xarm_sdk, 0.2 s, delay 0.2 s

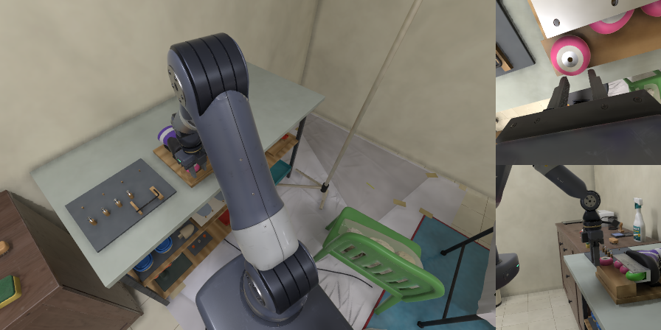R 502 9 74, 1 -1 -100, 24 -97 1, 36. Base. Camera -5 143 720, 52 -36 -78, -55 -83 1
arm.set_servo_cartesian([502.0, 9.2, 74.1, 179.6, -0.2, 14.1])
arm.set_gripper_position(275)
base.move(0.0, 0.0, 0.0)

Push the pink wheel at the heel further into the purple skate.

arm.set_servo_cartesian([518.8, 13.1, 73.8, 179.6, -0.2, 14.1])
